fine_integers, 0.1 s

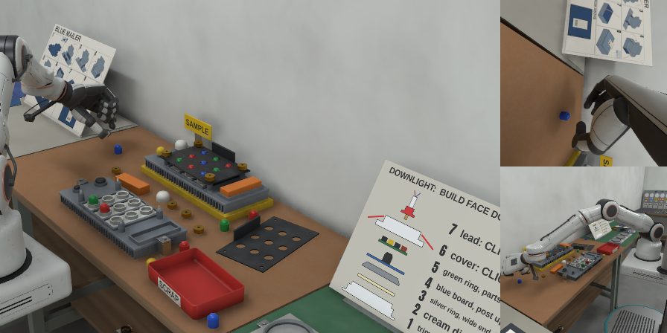R 708 513 69, 47 -52 -71, 75 66 0, 21, tips 24 37 154, 24 97 157, 9 62 105, -14 57 94, -31 55 84. Base. Camera -459 -1275 909, 64 65 -41, 72 -69 1
70815,51277,6918,9889,21890,-3988,2106,2413,3687,15442,2422,9668,15671,862,6178,10544,-1383,5720,9369,-3052,5521,8440,0,0,0

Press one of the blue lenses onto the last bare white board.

70799,51280,6888,9880,21885,-3993,3790,2413,1988,17142,2522,11868,17571,762,6378,13444,-1386,5725,9389,-2974,5501,8391,0,9,0
